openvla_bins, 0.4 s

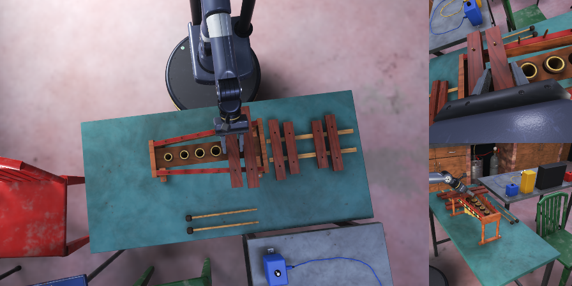R 64 19 1081, 9 82 56, -99 12 -2, 47. Base. Camera 1306, 0 -11 -99

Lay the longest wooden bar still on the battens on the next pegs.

148 122 106 129 128 128 110 128 128 128
